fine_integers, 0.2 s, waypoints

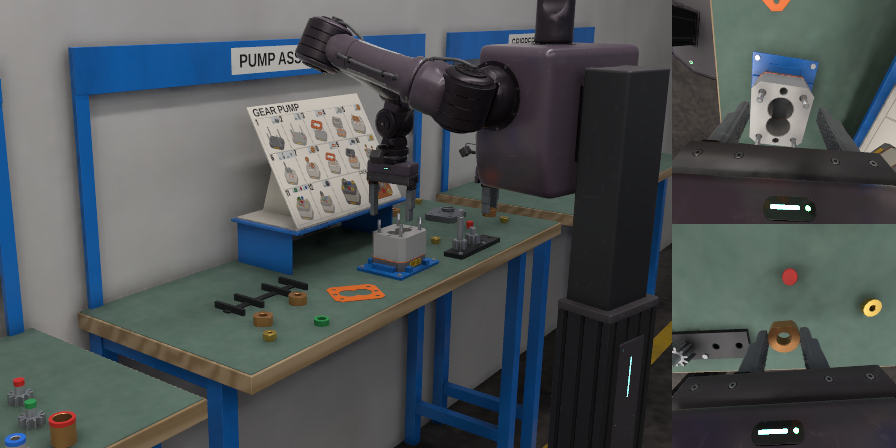R 498 -380 922, 0 1 -100, 26 -96 -1, 38. L 424 56 989, 1 0 -100, 96 29 1, 82. Base. Camera -902 1316 1444, 75 -62 -26, -64 -77 1
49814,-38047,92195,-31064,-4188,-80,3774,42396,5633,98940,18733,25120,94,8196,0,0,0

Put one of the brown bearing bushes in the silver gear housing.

49184,-34117,94309,-31288,-1875,-74,2220,41641,10824,99784,17964,25690,95,7269,1,-8,2
